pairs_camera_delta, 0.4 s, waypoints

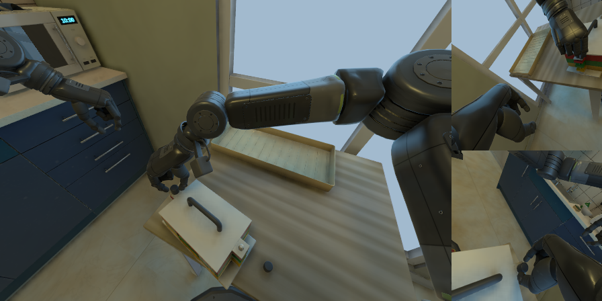R -133 93 405, -1 72 70, -99 8 -9, 12, tips 15 28 124, 16 66 126, 7 44 67, -10 40 60, -21 39 55. L -333 -64 459, -1 72 70, -91 28 -31, 11, tips 15 -28 125, 15 -65 126, 6 -44 74, -10 -40 66, -21 -39 60. Base. Head -3 35. Camera 1270, 1 -71 -70

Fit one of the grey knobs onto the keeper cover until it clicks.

R: position x=+1 y=-12 z=-12 grip=+1 thumb thumb_x=+1 thumb_y=-1 thumb_z=+0 index index_x=-1 index_y=+0 index_z=+0 middle middle_x=-1 middle_y=-1 middle_z=+6 ring ring_x=+0 ring_y=+0 ring_z=+3 little little_x=+0 little_y=+0 little_z=+3 | L: position x=+0 y=+0 z=+0 rotation rx=+0.0 ry=-0.1 rz=+0.1 grip=+1 thumb thumb_x=+0 thumb_y=-1 thumb_z=+0 index index_x=+0 index_y=+0 index_z=+0 middle middle_x=+0 middle_y=-1 middle_z=+0 ring ring_x=+0 ring_y=+0 ring_z=+0 little little_x=+1 little_y=+1 little_z=+0 | head pan=+0.1 tilt=-0.1
